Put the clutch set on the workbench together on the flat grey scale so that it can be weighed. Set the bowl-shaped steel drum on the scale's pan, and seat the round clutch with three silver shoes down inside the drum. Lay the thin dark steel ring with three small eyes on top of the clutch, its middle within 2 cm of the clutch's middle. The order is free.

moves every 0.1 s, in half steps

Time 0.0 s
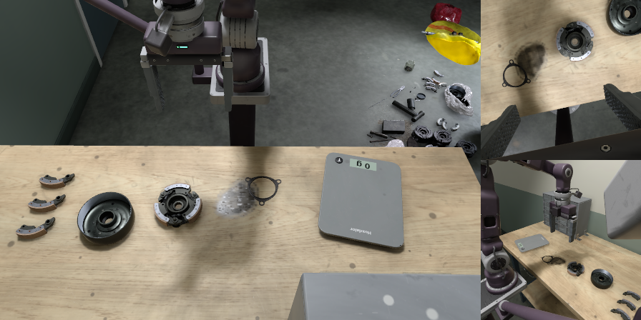C551 R477611370500600500400500502110e496530427

R500500500500500500460
R493508496500500500460
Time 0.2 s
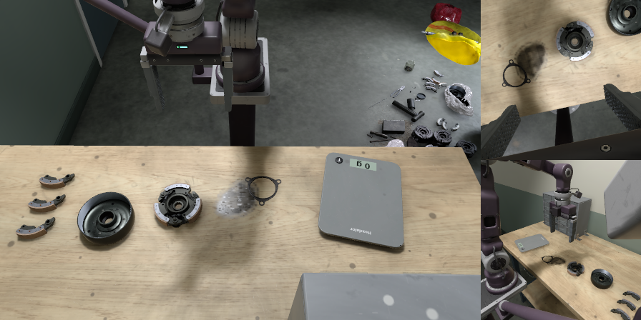C551 R477611370500600500400500502108e496530427

R479518490500500500460
R461534482500500500460
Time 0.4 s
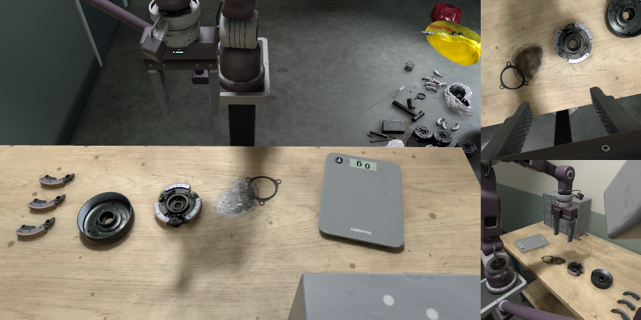C551 R475613368500600500400500502070e496530426

R444550473500500500478
R432562466
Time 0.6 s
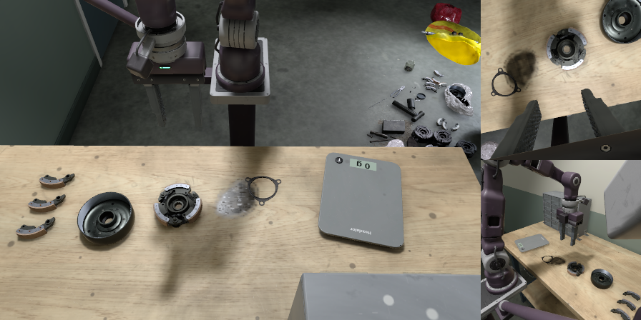C551 R469618365501600500400501502054e494531420

R424568464
R420570463
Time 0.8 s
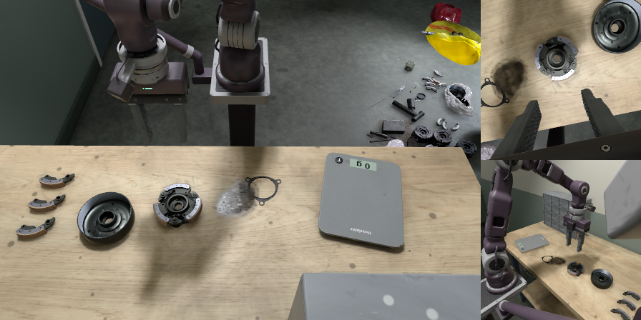C551 R461625362501600501400501502054e491534413

R420572463
R422570461
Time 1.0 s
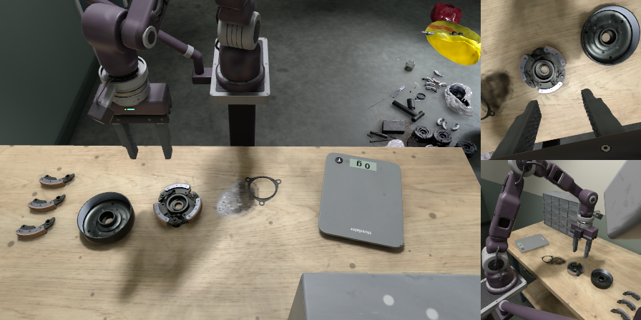C551 R453633358501600501400501502054e486537405

R422570461
R419570461
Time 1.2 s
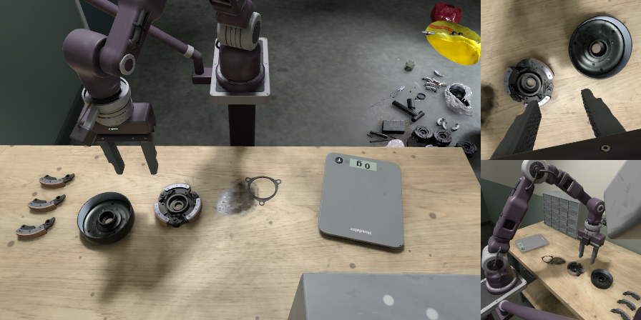C551 R446640354501600501400501502054e481542398

R419572461
R423568463
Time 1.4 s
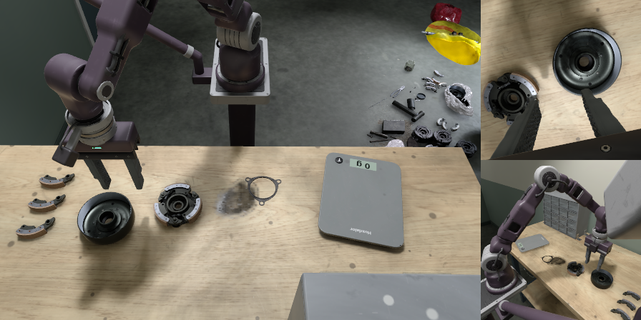C551 R438647351501600501400501502054e475548392

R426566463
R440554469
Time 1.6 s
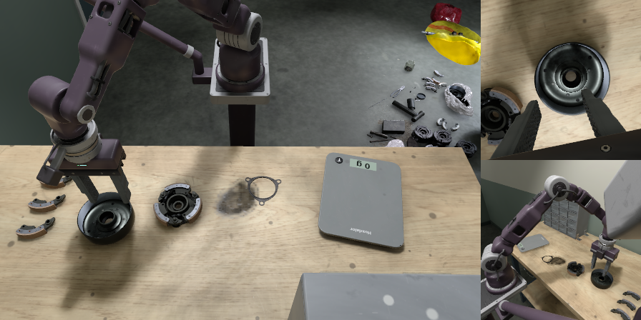C551 R432652348501600501400501502054e469554386

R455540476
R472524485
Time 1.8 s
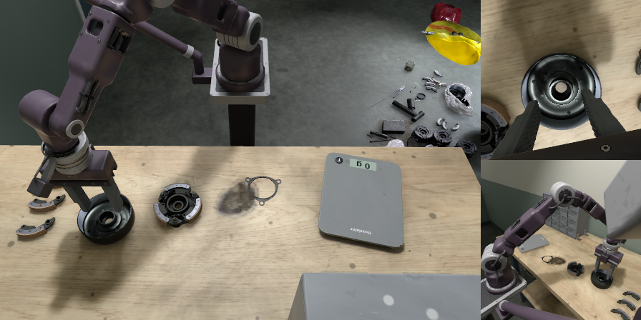C551 R427656345501600501400501502054e465559384

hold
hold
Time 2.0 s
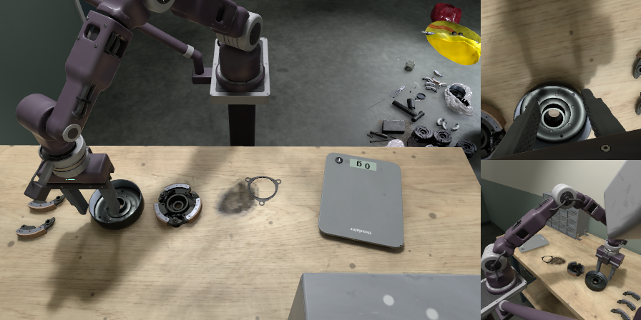C551 R426657345500600500400500502054e464560383

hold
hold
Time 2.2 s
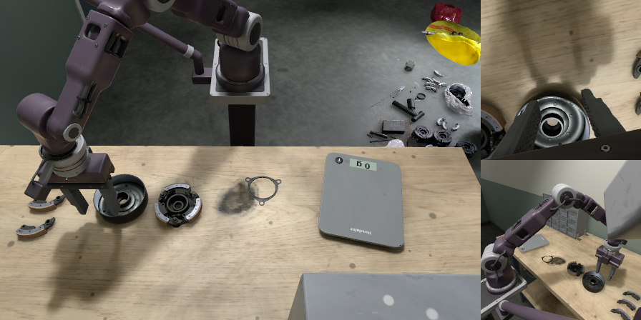C551 R426657345500600500400500502054e464560383

R508500512
R515500524
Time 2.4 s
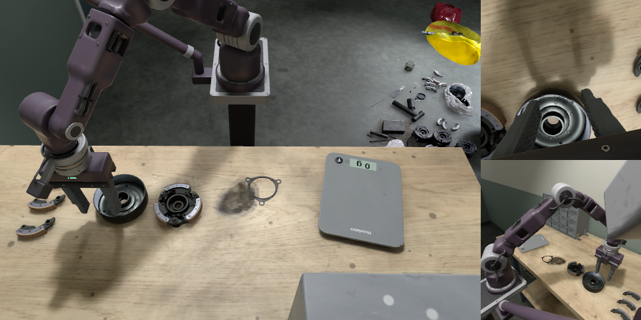C551 R427657346500600500400500502054e465560383

R522500540
R526500547
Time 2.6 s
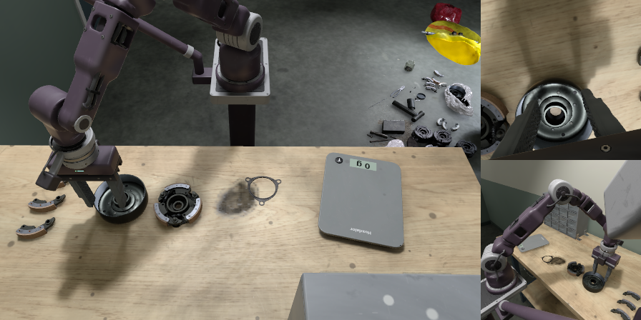C551 R429657350500600500400500502054e466557385

R524498543
R519498534
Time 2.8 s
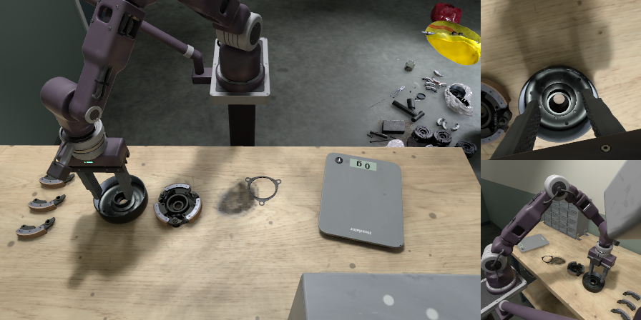C551 R431657354500600500400500502054e468554388

R511500520
hold
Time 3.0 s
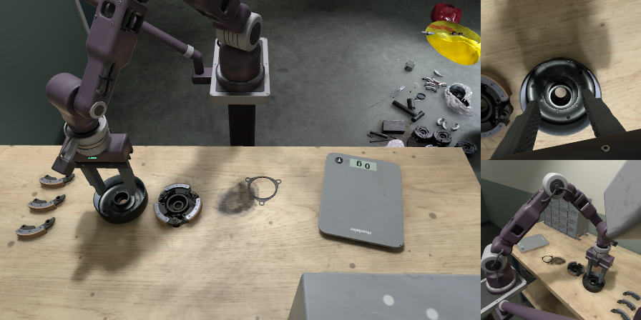C551 R432657356500600500400500502054e469552389

hold
hold
R500514500
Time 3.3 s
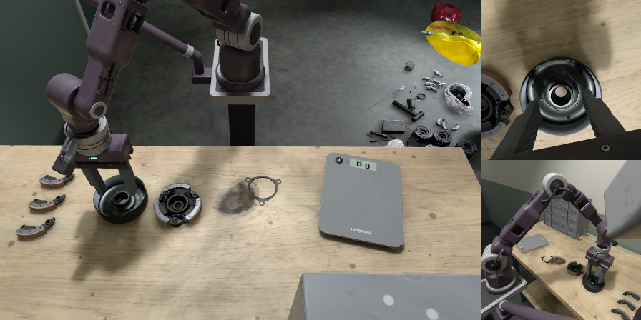C551 R432657356500600500400500502054e469552389

R500528500
R500538500
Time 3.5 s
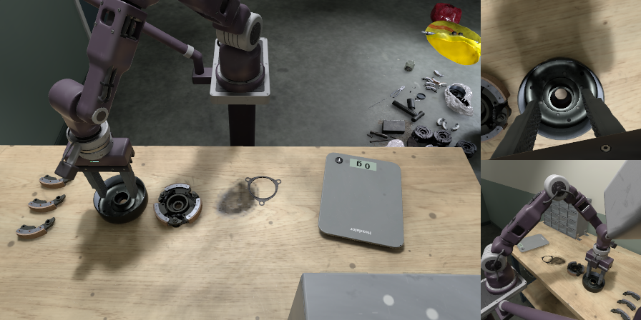C551 R432661356500600500400500502054e468553388

R499538499
R500532500
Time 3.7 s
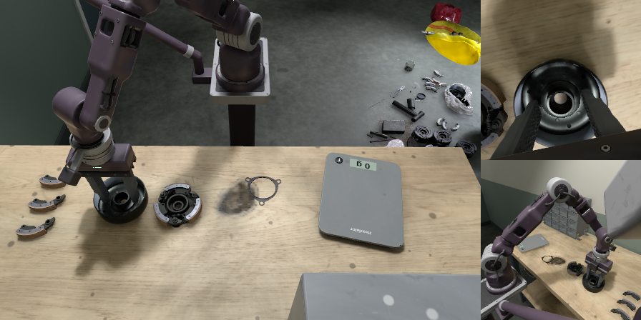C551 R432664356500600500400500502054e467555386

R500522500
R500512500
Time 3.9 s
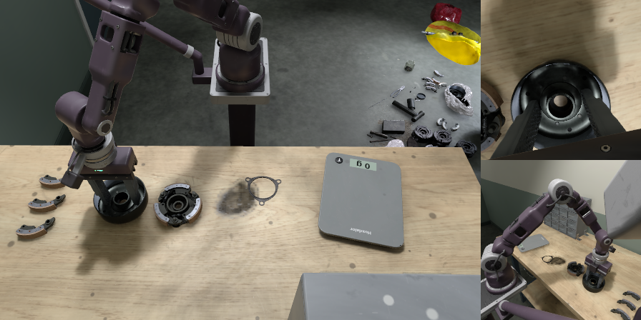C551 R432666356500600500400500502054e467557385

hold
hold
R500500500500500500470
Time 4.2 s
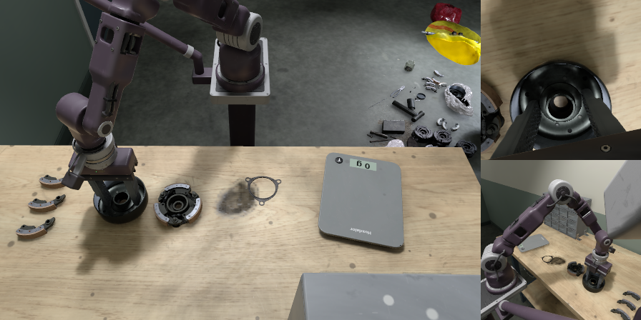C551 R432667356500600500400500502054e467557385

hold
hold
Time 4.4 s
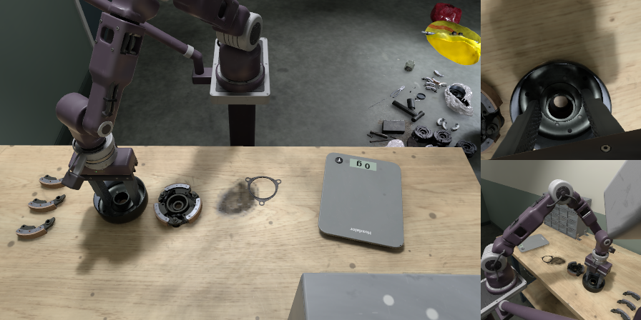C551 R432667356500600500400500502042e466557385

hold
hold
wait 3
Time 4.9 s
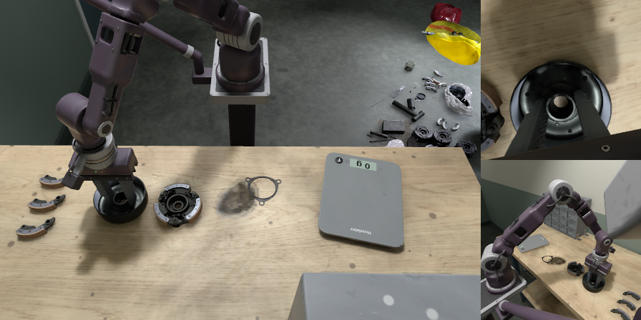C551 R432667356500600500400500502035e466557385

R500478500
R506456500
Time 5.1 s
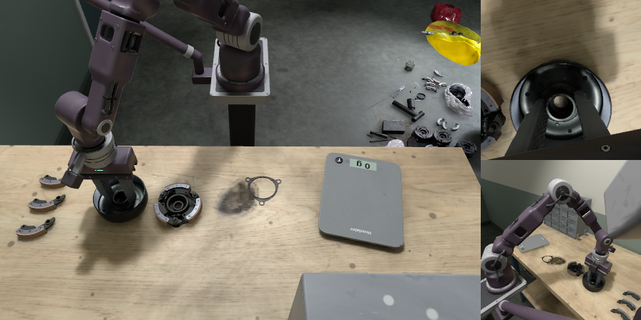C551 R432665356500600500400500502035e467556385

R524428499
R548416501
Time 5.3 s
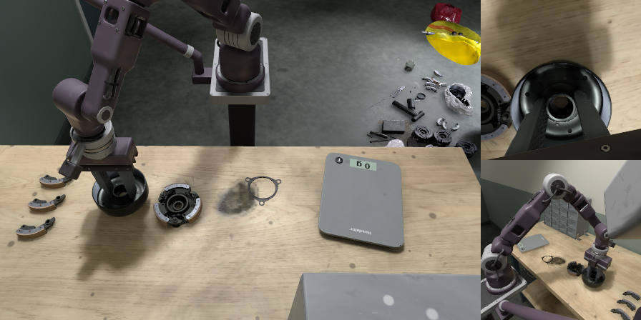C551 R435657356500600500400500502035e469553388

R579428502
R605452503
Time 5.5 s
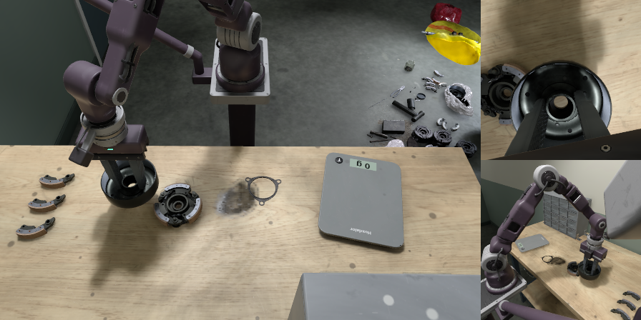C551 R441652356500600500400500502035e476547392

R619478503
R623492504
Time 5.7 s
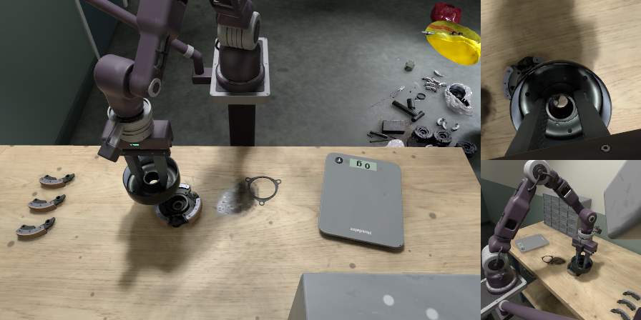C551 R456649357499600500400499502035e483543395

R623500504
R624502503
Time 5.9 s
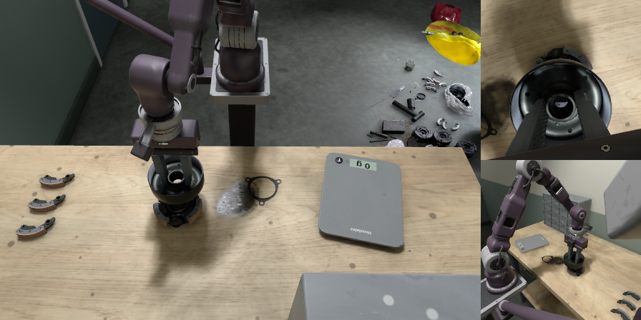C551 R465649357499600500400499502035e490541397

R623502504
R623500504
